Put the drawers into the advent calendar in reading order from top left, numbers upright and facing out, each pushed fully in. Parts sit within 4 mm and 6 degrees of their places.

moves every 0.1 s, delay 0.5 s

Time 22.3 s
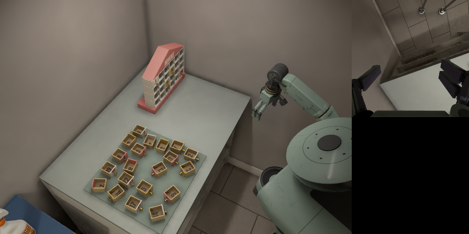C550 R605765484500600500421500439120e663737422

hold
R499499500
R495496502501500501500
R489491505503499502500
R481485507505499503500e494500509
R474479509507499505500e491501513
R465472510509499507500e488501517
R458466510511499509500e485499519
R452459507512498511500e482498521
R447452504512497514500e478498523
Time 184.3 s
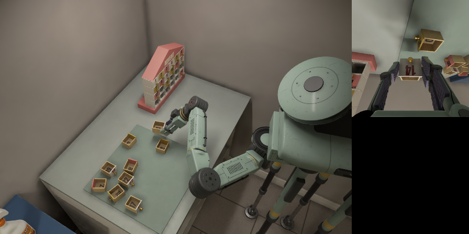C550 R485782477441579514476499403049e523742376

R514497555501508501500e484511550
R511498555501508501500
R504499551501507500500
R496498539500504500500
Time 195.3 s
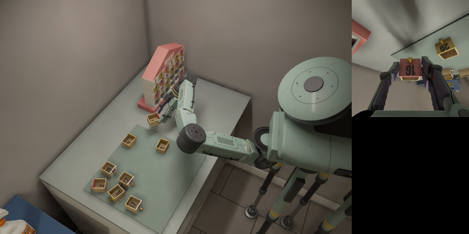C550 R479783498442579479534499406049e512731422

R524498541500518500500e496513522
R525497541501518500500e500505522
R526498541501519500500e502503521
R526498542500519500500e502504522
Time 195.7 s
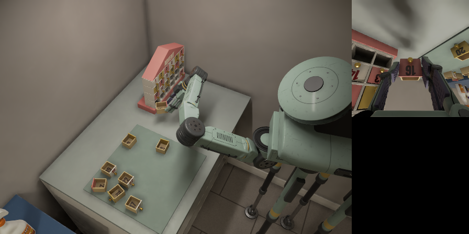C550 R488782513439579494510500401049e511731428

R523498543500519500500e503505524
R519498544501518500500e504504524
R508499540501513500500e504505522
R498499532501507500500e504505519
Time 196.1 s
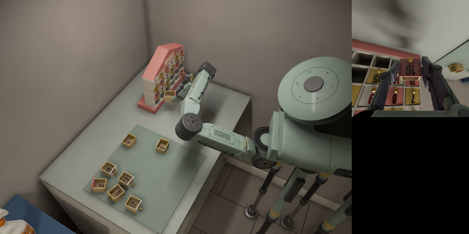C550 R499781531439579510483499401049e510736438

R495500517500503500500
R497500505
hold
hold
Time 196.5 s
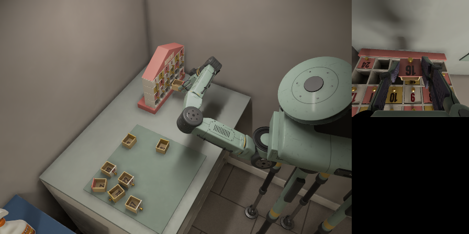C550 R509781549445579526457499410049e512737449

R494500503
R488500506
R483500509
R481501510
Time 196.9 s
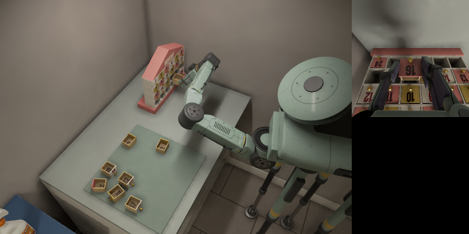C550 R509780558446579530451499413049e513738454

R481501510e501502504
R483501509
R489500506
hold
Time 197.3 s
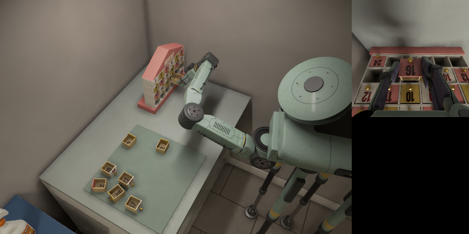C550 R506780559446579529451499413049e513739455

hold
hold
hold
R500500500500500500510
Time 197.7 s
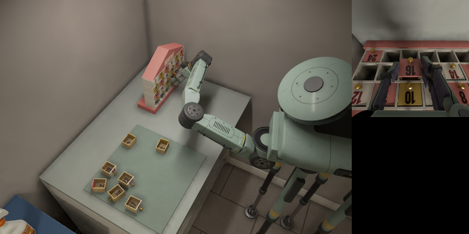C550 R499781564447579529451499413049e513741457

R500500500500500500509
hold
hold
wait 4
R502500499
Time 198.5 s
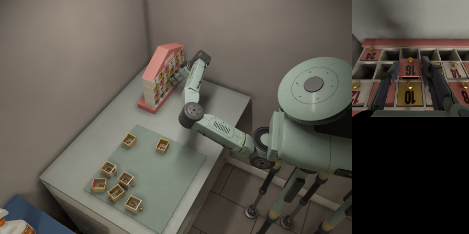C550 R498781564446579530451499413049e513741458

R513500493
R523499488
R521499497
R512499510e505497511
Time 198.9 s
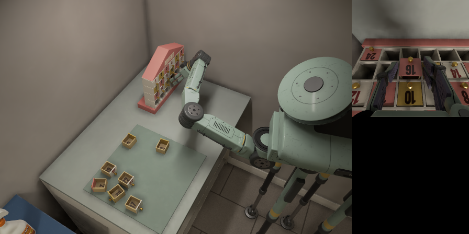C550 R498781564446579530451499413058e513741458

R498500516500500499500e505499513
R485500514e503502509
R481500511
R484500509
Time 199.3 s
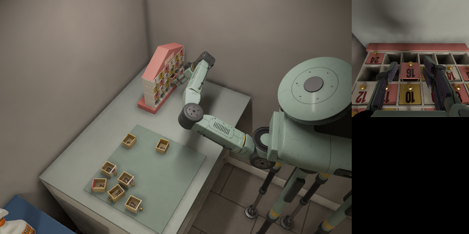C550 R505780561446579530451500413058e513740456

R492500505
hold
hold
R509501492500500501506
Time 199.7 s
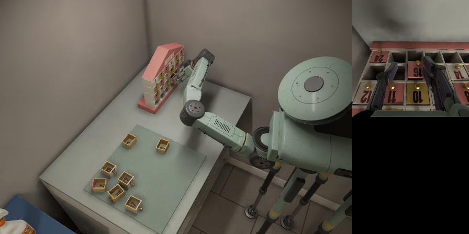C550 R502781567447579530451500413058e514740460

R518501481
R519501466e492492471
R510501454e489492459
R499502447500499499500e488495451
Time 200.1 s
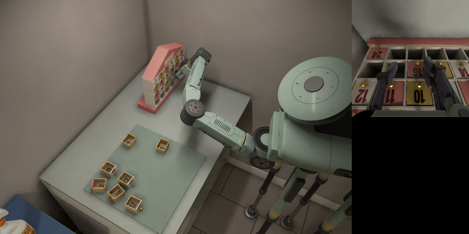C550 R499780569447579530451500413058e515741462

R491503447e489499448
R487503447e492502447
R486503447e495503446
R486503445499499500500e498504444
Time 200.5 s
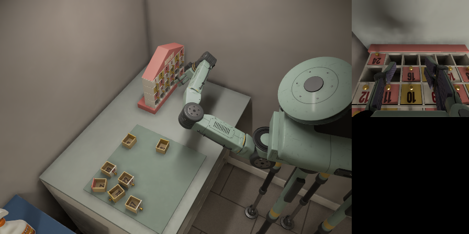C550 R505781556446579530451500413064e512739451

R486502447e502505446
R486503446e505507444
R486503447e509508444
R486503446500499499500e513510444
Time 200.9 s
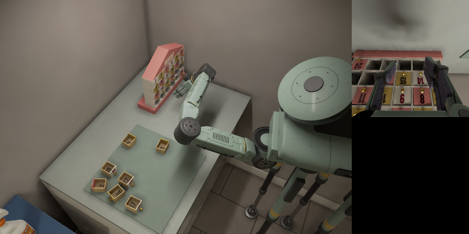C550 R501782536446579530452500413064e508739434

R486503446e517512444
R486503446499499500500
R486503447
R486502447500499500500e527517450
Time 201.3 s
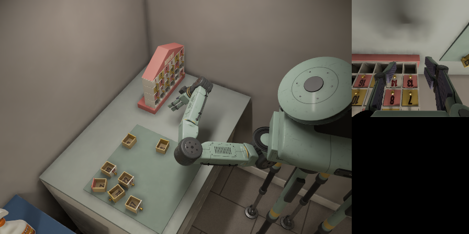C550 R495783514446579530452500412064e509741410

R486502447e531516453
R487503448e533517457
R487503448499499500500e534518460
R486503448e536518463
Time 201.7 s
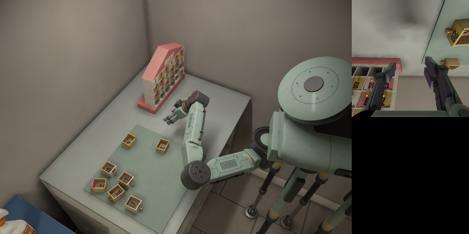C550 R489784491446579529453500412064e515746386

R486502447e537520467
R486502448e537519471
R486503448500499500500e537518475
R487503447e536518479
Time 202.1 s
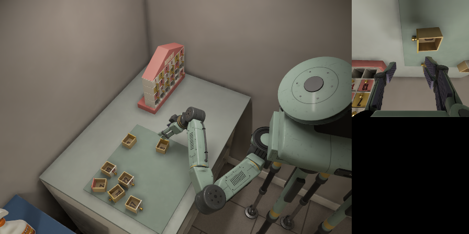C550 R483785466446579529453500411064e531756361

R486503447e532518483
R487502448e530514487
R486503447499499500500e529513488
R486503446e524512492
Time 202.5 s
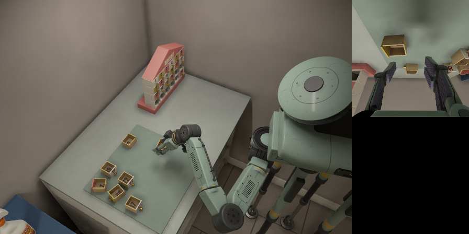C550 R476786443445579529454500411064e548765348

R486502449500499500500e520512494
R487502448e519509495
R487503447500499500500e517507496
R487503448
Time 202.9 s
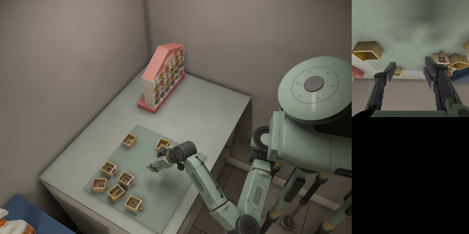C550 R471787421445579528454500411064e561772342

R486502448499498500500
R489502456
R491501466e503500499
R495501480e502497499
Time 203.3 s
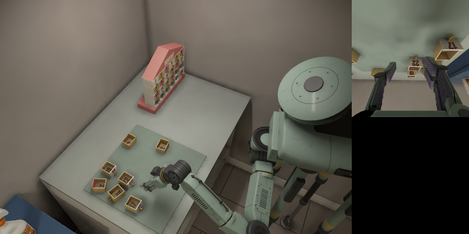C550 R465788401445579528455501411064e568776340

hold
hold
hold
R498514501500500500500
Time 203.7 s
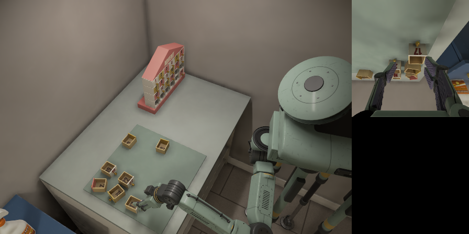C550 R460789381445579527456500410064e572779339

R496528502500501500500
R495534502
R496530502500501500500e503516502
R498519501
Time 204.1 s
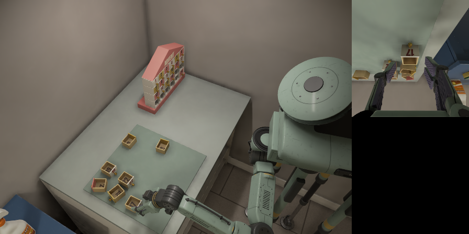C550 R459789378445579527456500410064e572778339

hold
hold
hold
hold
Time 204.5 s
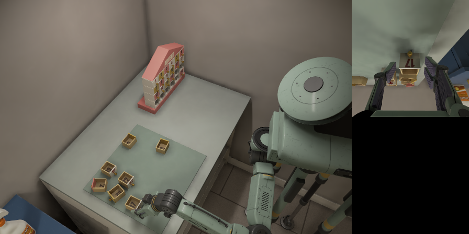C550 R458802379445579528455500411064e573786340

R500500500500500500476
hold
hold
hold
hold
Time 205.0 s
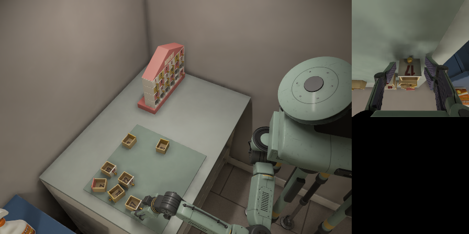C550 R457803379445579528455500411064e573786340

hold
hold
hold
R500498501
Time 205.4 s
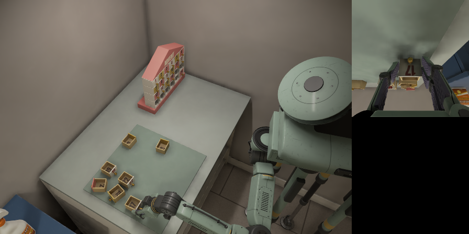C550 R457803379445579528455500411049e573786340

R500486501
R501472502
R504462511e494477498
R508461524e495476498
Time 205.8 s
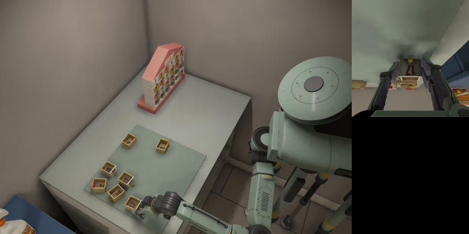C550 R457803379445579528455500411049e573786340

R512472539e493482500
R515488547e493490501
R516496551e494491501
R518498553501501500500e491493502
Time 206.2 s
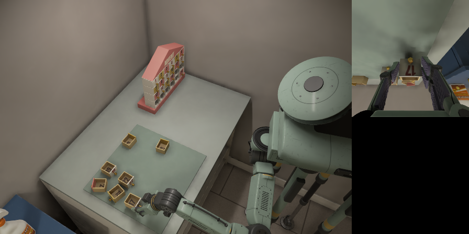C550 R458793381445579527455500411049e571781339

R518498554e486491504
R517499554e483489505
R516497551500501500500
R518498552
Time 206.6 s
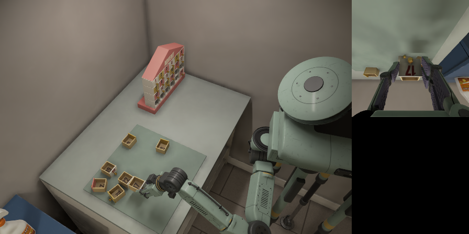C550 R463786396445579527455499410049e569775339

R517498552e472486512
R518499554e470482514
R517499553e467481518
R517498552501501500500e466481522
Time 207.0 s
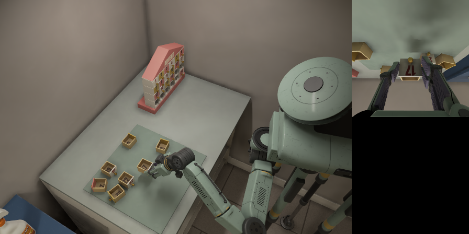C550 R471785419445579528455500411049e563771341

R518498553e464479527
R518498553e463478531
R517498553500501500500e462478536
R517498553e463478540
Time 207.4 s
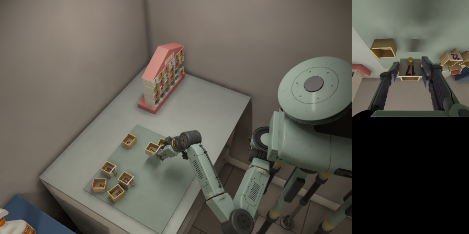C550 R479784444445579528455500411049e548762348

R517499552e466479543
R518498552e468479548
R517498552e471481551
R517498552500501500500e475482553
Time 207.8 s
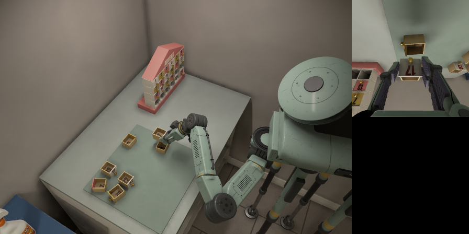C550 R486783464445579528454500411049e537755357

R517498553e478485555
R518498554501501500500e481488557
R518498553e480503560
R518498553e484506561
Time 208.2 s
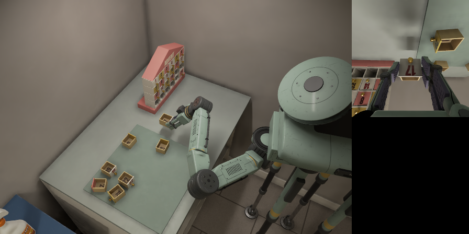C550 R494783489446579528454500411049e519743382

R517499552500501500500e492499559
R518498553e498493557
R518497552e502494556
R517498552e505497554
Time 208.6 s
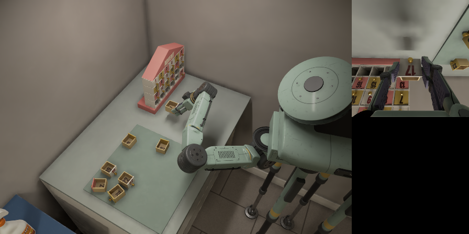C550 R501782509446579529453500412049e512738400

R517498553501501500500e509498554
R517498553e512499553
R514498552e515499550
R509499550
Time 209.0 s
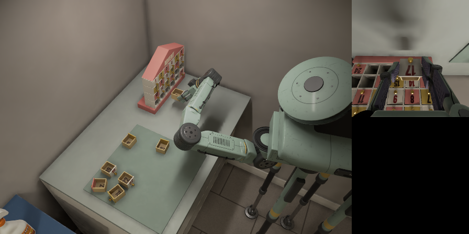C550 R509782531446579529452499412049e508738427

R501499544
R494499533
R493499518
R496500505
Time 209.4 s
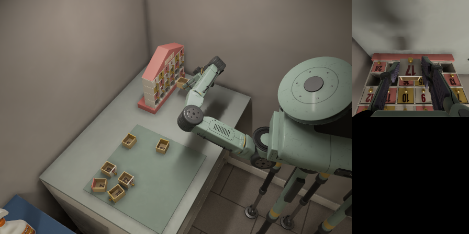C550 R516781553447579529452500412049e512737450

hold
hold
R493500503
R487500506
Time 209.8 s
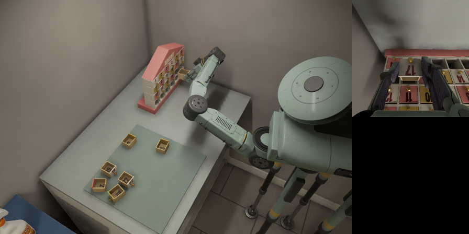C550 R516780570447579529452500412049e519739468

R483501508e501501503
R482501510e502501504
R481500511500500500500e502502505
R482501510
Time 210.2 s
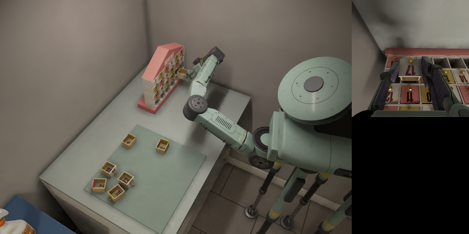C550 R515780571446579530452500412049e518740468

R489501505
R496501502
hold
hold
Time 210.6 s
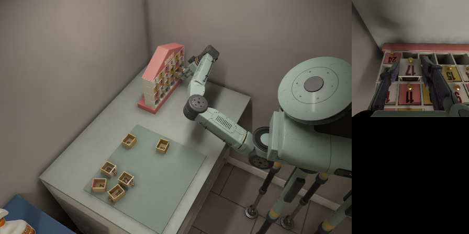C550 R508781574447579530452500412049e519740469

R500500500500500500510
R500500500500500500509
hold
hold
R502500498
